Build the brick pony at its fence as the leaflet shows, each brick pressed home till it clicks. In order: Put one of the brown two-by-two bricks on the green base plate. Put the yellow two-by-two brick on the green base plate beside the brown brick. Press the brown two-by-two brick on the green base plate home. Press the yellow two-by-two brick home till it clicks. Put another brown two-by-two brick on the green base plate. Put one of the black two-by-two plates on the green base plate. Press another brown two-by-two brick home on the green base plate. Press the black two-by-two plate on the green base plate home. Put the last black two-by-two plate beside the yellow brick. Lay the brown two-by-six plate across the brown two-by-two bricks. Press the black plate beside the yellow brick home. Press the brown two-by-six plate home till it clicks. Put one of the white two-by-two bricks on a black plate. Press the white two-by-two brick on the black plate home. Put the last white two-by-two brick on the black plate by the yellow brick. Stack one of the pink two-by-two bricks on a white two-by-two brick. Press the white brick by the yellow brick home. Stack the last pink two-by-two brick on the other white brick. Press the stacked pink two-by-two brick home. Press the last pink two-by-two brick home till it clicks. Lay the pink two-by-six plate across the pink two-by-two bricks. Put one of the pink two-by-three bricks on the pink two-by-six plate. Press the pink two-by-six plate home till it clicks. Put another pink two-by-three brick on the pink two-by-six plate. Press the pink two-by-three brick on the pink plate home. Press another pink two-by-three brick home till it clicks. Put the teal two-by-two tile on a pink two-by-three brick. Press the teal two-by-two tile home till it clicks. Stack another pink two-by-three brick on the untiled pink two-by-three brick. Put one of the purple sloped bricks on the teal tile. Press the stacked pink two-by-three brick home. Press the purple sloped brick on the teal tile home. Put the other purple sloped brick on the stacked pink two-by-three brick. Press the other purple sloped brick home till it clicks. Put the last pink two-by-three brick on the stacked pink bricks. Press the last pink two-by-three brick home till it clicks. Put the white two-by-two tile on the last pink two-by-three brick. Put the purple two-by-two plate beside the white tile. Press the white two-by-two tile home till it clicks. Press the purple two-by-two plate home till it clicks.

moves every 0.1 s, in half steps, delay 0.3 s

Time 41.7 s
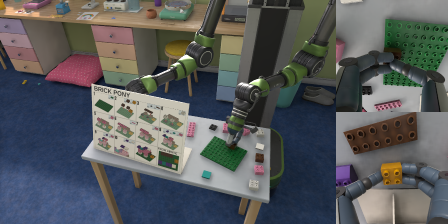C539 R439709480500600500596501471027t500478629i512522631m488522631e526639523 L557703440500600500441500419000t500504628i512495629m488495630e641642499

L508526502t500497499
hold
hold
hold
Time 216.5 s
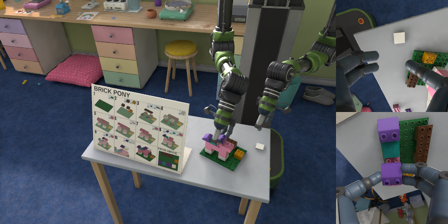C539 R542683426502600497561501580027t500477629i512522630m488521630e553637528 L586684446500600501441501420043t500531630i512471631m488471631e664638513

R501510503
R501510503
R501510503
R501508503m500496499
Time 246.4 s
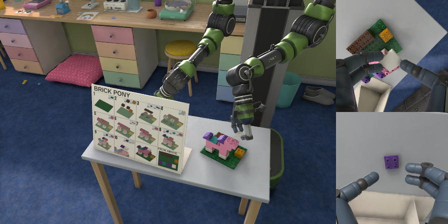C539 R483698479500600500599500487043t500470629i512530630m488529630e551610539 L557675423501600495519495402027t500522629i512478631m488478631e626601489

R503498502
hold
hold
L502504501500500504500
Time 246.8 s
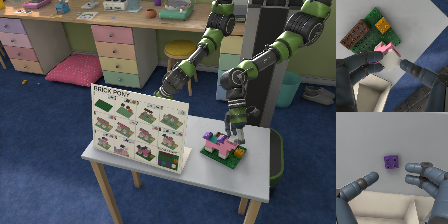C539 R483698479500600500599500487043t500470629i512530630m488529630e552610539 L552678421501600495516495401027t500522629i512478631m488478631e619597485

L502508501500500507500
L503512502500500507500
L503510502
L503510502
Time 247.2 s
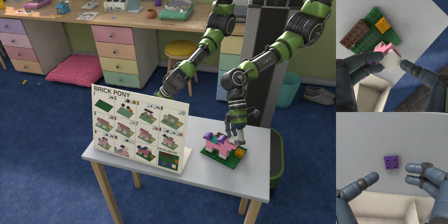C539 R483698479500600500599500487043t500470629i512530630m488529630e552610539 L552678421500600495516495401027t500522629i512478631m488478631e619597485

L502510501
L502508501
L502510501
hold
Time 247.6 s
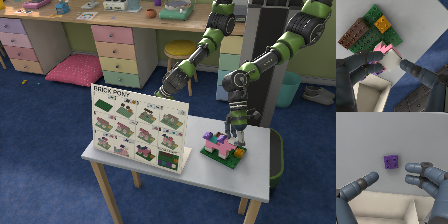C539 R483698479500600500599500486043t500470629i512530630m488529630e552610539 L552680421497600495516495401027t500522629i512478630m488478631e620598485

hold
hold
R502508501 L503504502t500495498i500503499m500503499
R502520501 L503502502t500498500i500501500m500501500
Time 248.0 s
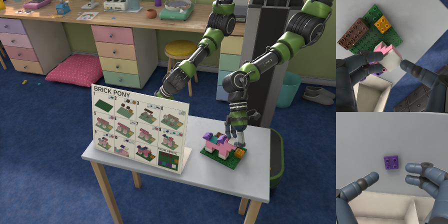C539 R483698480500600500599500486043t500470629i512530630m488529630e551610539 L552680421497600495516495401027t500522629i512478630m488478630e620597485

R502530501 L503500502t500501500i500499500m500499500
R502534501 Lt500503500i500498500m500498500
R502532501499498502500 L502494504t500504500i500496500m500496500
R502528501t500504500i500496500m500496500 L502490504t500497501i500504500m500504500
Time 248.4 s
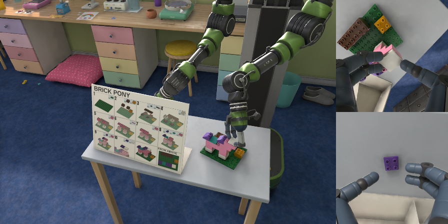C539 R483701479500600500599500487043t500470629i512530630m488529630e551610538 L552680421497600495516495401027t500522629i512478630m488478630e620597485

R502524501t500505500i500495500m500495500 L503486502503500499500t500496501
R502518501t500505500i500495500m500495500 L504486500506502497500i500504501
R502512501t500505500i500495500m500495500 L503490499507504495500t500501500i500504500m500499500
Rt500505500i500495500m500495500 L503492499507504495500i500505500m500498500
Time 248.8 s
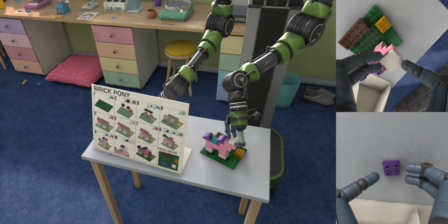C539 R483706479500600500599500487039t500471629i512528630m488528630e550610536 L552680421497600495516495401028t500523629i512478630m488478630e620598485

Rt500505500i500495500m500495500 L503496499t500502500i500505500
Rt500505500i500495500m500495500 Li500505500
Rt500505500i500495500m500495500 Li500505500
Rt500505500i500495500m500495500 Li500505500
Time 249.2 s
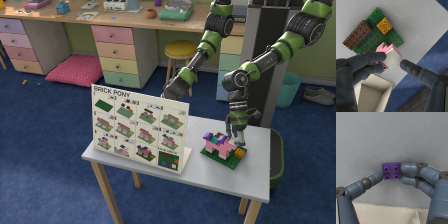C539 R483708479500600500599500487027t500478629i512522630m488522630e549609535 L552678421500600499514499401024t500522629i512483630m488479630e620597484

Rt500505500i500495500m500495500 L503500502i500505500
Rt500501500i500499500m500499500 Li500505500
Rt500503499i500497499m500497499 Li500505500
Rt500505497i500496498m500496498 L502500501i500505500
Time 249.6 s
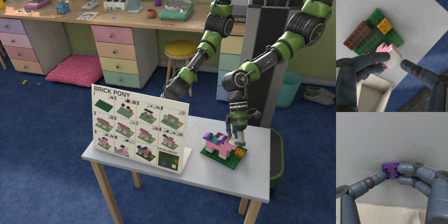C539 R483708479500600500599500487018t500483630i512517631m488517631e549609535 L552678421500600500514500401022t500523629i512489630m488478631e619597484

Rt500506496m500495497 L502502501t500497499i500500499m500502499
Rt500507496i500495497 L502502501t500497500i500502500m500503500
Ri500495498 L502508501t500495500m500505500
L501514503t500496501
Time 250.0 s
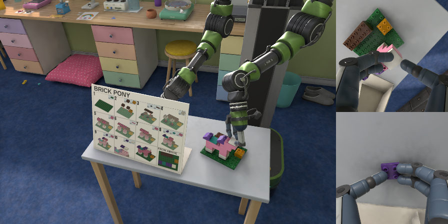C539 R483708479500600500599500487015t500484629i512516631m488516631e549609535 L552679421500600500514500401019t500523629i512495631m488478630e619597484

L500516504t500496500m500505500
L500520507t500496501m500504501
L501522510t500496501m500504501
L502524513t500496501m500504501
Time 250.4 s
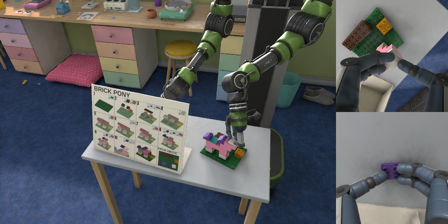C539 R483708479500600500599500487015t500484629i512516631m488516631e549609535 L552679421500600499514499401010t500517629i512496630m488483630e619596483

L502522513503500499500t500496501m500504501
L503520511m500504501
Lt500498502m500504501
Lt500498502
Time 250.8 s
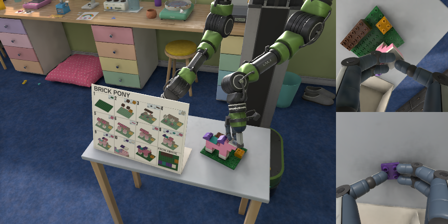C539 R483708479500600500599500487015t500484629i512516631m488516631e548609535 L552680421500600499514499401002t500512628i512497630m488489629e618596483

Lt500498503m500503502
Lm500503502
R503486499 L508510507t500498503
R505466499 L508496502t500502502i500500501m500499501
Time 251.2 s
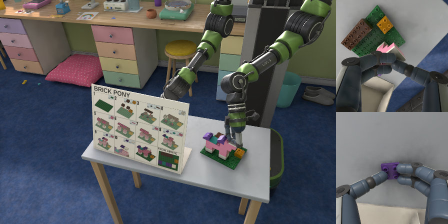C539 R483708480500600500599500487015t500484629i512516631m488516631e548609535 L551681421499600499514499401000t500508627i512498629m488494629e617595483

R517446487500492500500 L508484502t500499500i500502499m500501500
R539434469500482500500 L506476501t500497498i500504498m500503498
R559428454500472500500 L520466502t500499499i500501499m500501499
R574428444500466500500 L545466503t500509501i500490501m500490501
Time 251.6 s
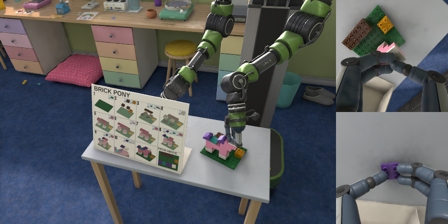C539 R483705479500600500599500488015t500484629i512516631m488516631e549610536 L551680421500600500514500401000t500506628i512496630m488495630e618596483

R578432437500464500500 L577464503t500517502i500482501m500482502
R581436436500462500500 L602464504t500523502i500479501m500477501
R581438434500462500500 L618466504i500481500m500482500
R582442432499462497500 L627478505i500488500
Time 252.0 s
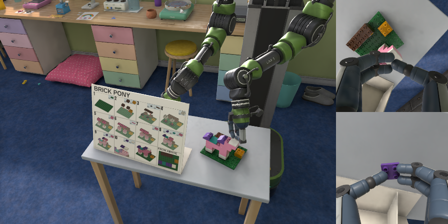C539 R493694471499600500600501503015t500484629i512516631m488516631e553610541 L555675422500600500514500401001t500510628i512493630m488491630e622598485

R584446431499460497500 L630494507
R584452431499460497500 L628514507
R584456431498458499500 L619526507
R585462429500458500500 L604534505
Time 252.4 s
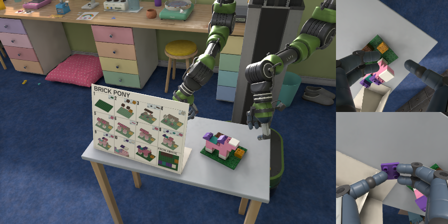C539 R506684460499600500597501525015t500484629i512516631m488516631e554610543 L575670422500600500514500401041t500530630i512472631m488471630e637606493

R586468428500458500500 L586532504
R589474427499458497500 L570528504
R588480429499458497500 L547518502
R586482428499458497500 L527510502
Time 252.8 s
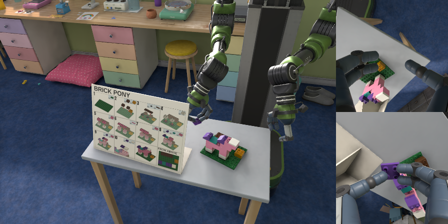C539 R520676448499600500588501548015t500484629i512516631m488516631e553610541 L594675423500600500514500401043t500530630i512471631m488470630e650609501

R583488433498460499500 L511504502
R575494439498464499500
R560506452498472499500
R541520469500480500500
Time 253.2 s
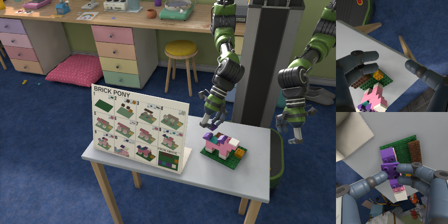C539 R535673435499600500573500568015t500484629i512516631m488516631e553609534 L602678423500600500514500401043t500530630i512471631m488470630e655610505

R523524484
hold
hold
hold
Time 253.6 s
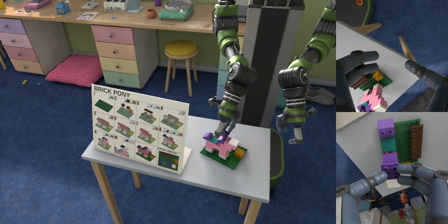C539 R545675428499600500562500579015t500484629i512516631m488516631e554609528 L602678423500600500514500401043t500530630i512471631m488470630e655610505

R499500502499500497500
hold
hold
hold
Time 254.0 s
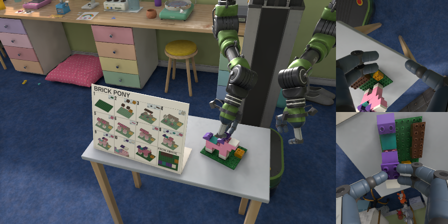C539 R545676427499600500561500579015t500484629i512516631m488516631e554609527 L602678423500600500514500401043t500530630i512471631m488470630e655610505

R503502499502498501500
R505506499503496502500
R505508499
R503508499
R502510501
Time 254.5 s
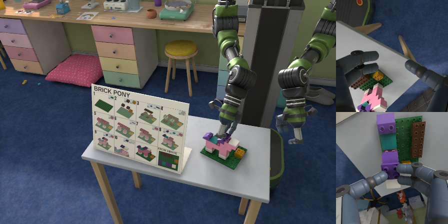C539 R545677427500600500561500580015t500484629i512516631m488516631e554609527 L602678423500600500514500401043t500530630i512471631m488470630e655610505

R501510503
R501512503
R501514503
R501514503
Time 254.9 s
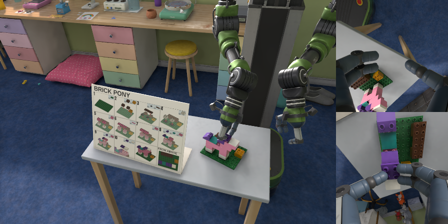C539 R546678426500600501559499580015t500484629i512516631m488516631e554608525 L602678423500600500514500401043t500530630i512471631m488470630e655610505

Rt500506498i500494497m500494498
hold
hold
R500502504499500497500
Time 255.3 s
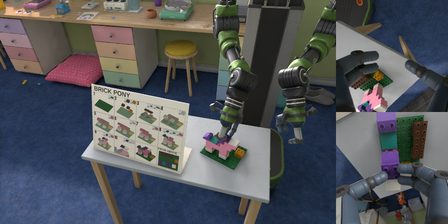C539 R546679426499600501559500580015t500485628i512516630m488516630e554608525 L602678423500600500514500401043t500530630i512471631m488470630e655609505

R500494504
R500496504499502497500
L501498503
R501500503
R501502503
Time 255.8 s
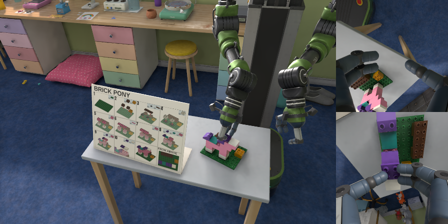C539 R546678426500600500559499580015t500484629i512516630m488516630e554608525 L602678423500600500514500401043t500530630i512471631m488470630e655610505

hold
R502504501
R502508501
R502512501
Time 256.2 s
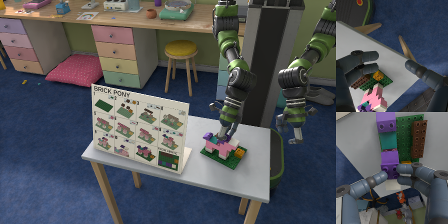C539 R546678426501600500560499580015t500484630i512515630m488516630e554609526 L602678423500600500514500401043t500530630i512471631m488470630e655610505

hold
R501512503
hold
hold
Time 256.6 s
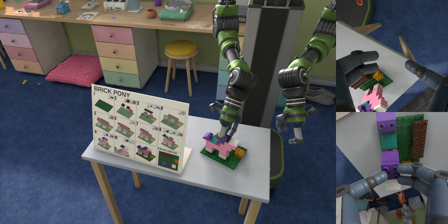C539 R546679426500600500560500580015t500484629i512516630m488516631e554608525 L602678423500600500514500401043t500530630i512471631m488470630e655609505

R502502504498500499500
R502494504497498498500
hold
R501498503
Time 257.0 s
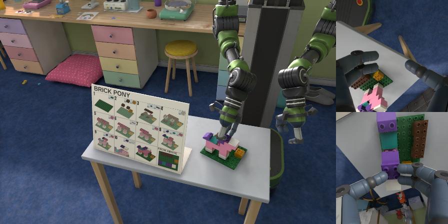C539 R546679426500600500560500580015t500485629i512516630m488516631e554608525 L602678423500600500514500401043t500530630i512471631m488470630e655609505

R501500503
R501502503
hold
R499502502
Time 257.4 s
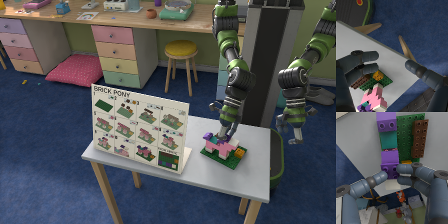C539 R546678426501600498559501580015t500484630i512515630m488515630e554609527 L602678423500600500514500401043t500530630i512471631m488470630e655610505

R500502500
hold
Rt500507496i500495499
R502500501
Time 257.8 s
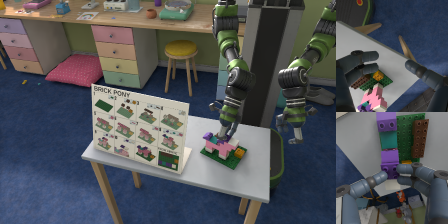C539 R546679426501600498559501581015t500484630i512515630m488515630e554609527 L602678423500600500514500401043t500530630i512471631m488470630e655610505

R502502501
hold
R501506503
R501510503
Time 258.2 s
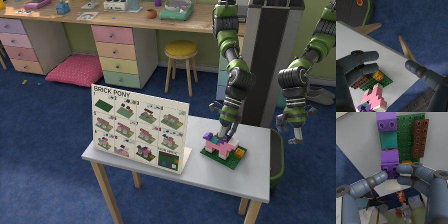C539 R546679426501600498559501580015t500484630i512516630m488516631e554609527 L602678423500600500514500401043t500530630i512471631m488470630e655610505

hold
hold
hold
R501504503t500503498i500497499m500497499
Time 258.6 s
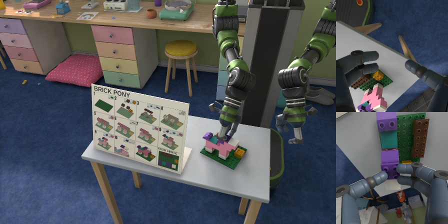C539 R546679426501600498559501580015t500484629i512516630m488516631e554609527 L602678423500600500514500401043t500530630i512471631m488470630e655610505

R501502503t500500501i500499500m500499500
R501500503t500498500i500502500m500502500
R501498503t500497500i500503500m500503500
R501494503t500495500i500505500m500505500
R500490500t500504501i500496500m500495500
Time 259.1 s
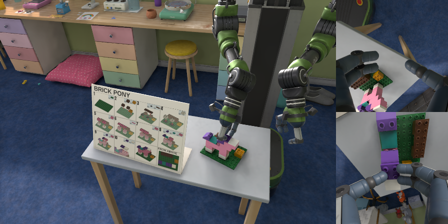C539 R546679426501600498559501580015t500484629i512516630m488516631e554609527 L602678423500600500514500401043t500530630i512471631m488470630e655610505

R500488500t500504500i500495500m500495500
R498488499502500501500t500505500m500495500
R498490499503500502500t500501500i500495500m500499500
R498494499t500499500i500495500m500501500
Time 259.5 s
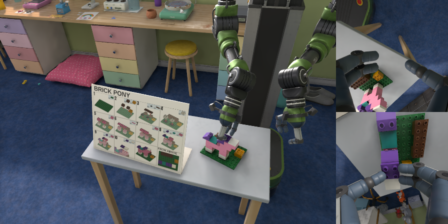C539 R546678426501600498559501580016t500483629i512517631m488516631e554609527 L602678423500600500514500401043t500530630i512471631m488470630e655610505

Ri500495500
Ri500495500
R499500502i500495500
Ri500500499m500499500
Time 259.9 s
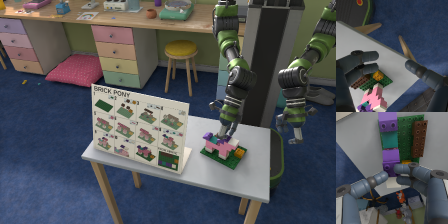C539 R545677426500600500559500580011t500485629i512511631m488514631e554609526 L602678423500600500514500401043t500530630i512471631m488470630e655610505

Rt500503499i500500499m500497499
R502500501t500503500i500498500m500496500
R502502501t500505500i500497501m500495500
R502504501t500504501m500495501
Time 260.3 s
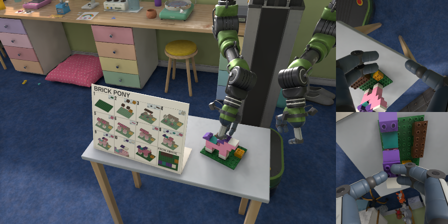C539 R545677426500600500559500580009t500484629i512507630m488514631e554608526 L602678423500600500514500401043t500530630i512471631m488470630e655610505

R501510503t500505500m500495500
R500516504t500505500m500495500
R499522506t500503500m500498500
R499526509t500501500i500498499m500498499
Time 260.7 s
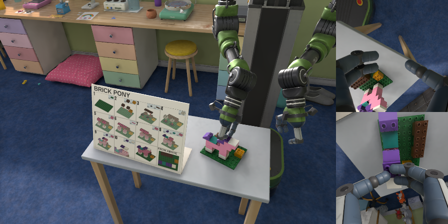C539 R545678426500600500559500580000t500489630i512505631m488509631e554608526 L602678423500600500514500401043t500530630i512471631m488470630e655610505

R501528510t500503498i500496498m500497498
R500530512502500501500t500504498i500495498m500496498
R500528512t500503499i500497499
hold
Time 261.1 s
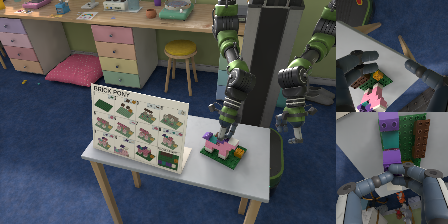C539 R545679426500600499559501581000t500494627i512503630m488505630e554608525 L602678423500600500514500401043t500530630i512471631m488470630e655609505

hold
R498504503
R499486502
R498474499
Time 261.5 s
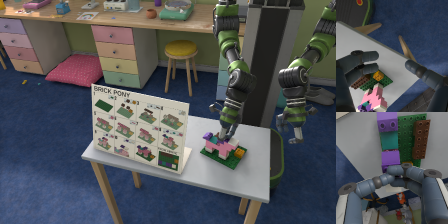C539 R546680426500600499559501581000t500496626i512501627m488502626e554608525 L602678423500600500514500401043t500530630i512471631m488470630e655609505

R498468503500502500500m500499500
R500472521498510499500t500494503i500506503m500507503
R498484543496522495500t500480507i500522506m500519506
R497492565494534494500t500474507i500528506m500525506
